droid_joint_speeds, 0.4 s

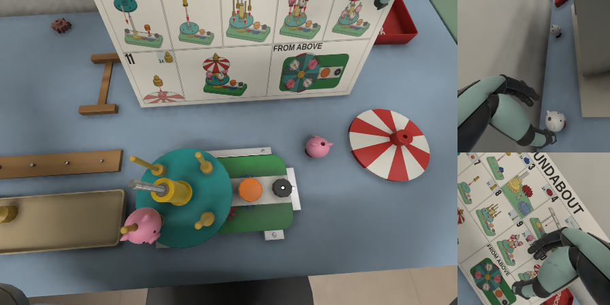R joints 127 79 -56 121 127 -107 91, 522 -140 181, 0 0 -100, 95 31 0, 47, tips 13 10 105, 20 69 106, 6 69 106. L joints 100 66 -41 80 120 -94 17, 698 214 89, -1 0 -100, -68 73 0, 50, tips 12 -8 105, 20 -70 106, 5 -70 106. Torso joints 37. Base. Head 1 46. Camera 297 2 289, 29 1 -96, 1 -100 -1

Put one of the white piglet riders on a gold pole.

[0.00, 0.00, 0.00, 0.00, 0.00, 0.00, 0.00, 0.42, 0.000, 0.000, 0.000, 0.000, 0.000, 0.000, 0.000, 0.000, 0.000, -0.04, -0.08, -0.03, -0.08, -0.17, 0.11, 0.02, 0.38, 0.000, 0.000, 0.000, 0.000, 0.000, 0.000, 0.000, 0.000, 0.000, 0.000, 0.000, 0.000, 0.000, 0.00, 0.00]
